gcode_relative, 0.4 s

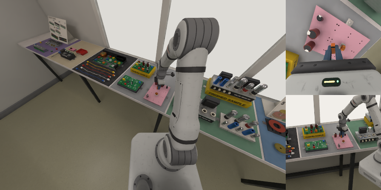R 545 14 67, 1 -1 -100, -100 -8 -1, 11. Base. Head 0 53. Camera -2 150 682, 60 0 -80, 0 -100 0

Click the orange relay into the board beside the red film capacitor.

G91 G1 X11.1 Y56.5 Z4.4 A-0.3 B0.3 C31.8 S0.0
